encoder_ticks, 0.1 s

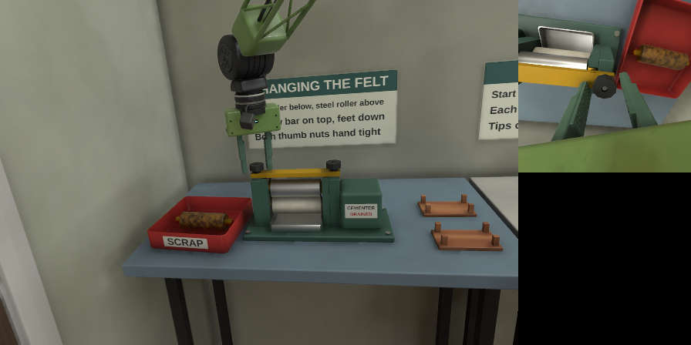R joints -12 50 74 0 55 22, 1002 207 139, 0 0 -100, 17 98 0, 44. Torso joints 594. Base. Camera 246 452 411, 90 -30 -33, -34 -93 -9
1907,2617,2895,2048,2679,2302,44,594,0,0,2048

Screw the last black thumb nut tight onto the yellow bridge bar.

1908,2617,2895,2049,2679,2211,12,594,0,0,2048
